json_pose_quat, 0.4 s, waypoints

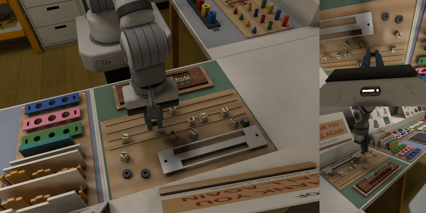R 560 44 869, 0 0 -100, -4 -100 0, 14. Camera 922 -12 1349, -64 13 -75, 27 96 -6
{"arm": {"position": [0.560, 0.044, 0.869], "rotation": [0.001, -1.000, 0.020, 0.000], "gripper": 0.014}}

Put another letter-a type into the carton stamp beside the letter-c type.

{"arm": {"position": [0.474, 0.042, 0.874], "rotation": [0.001, -0.945, -0.328, -0.001], "gripper": 0.000}}
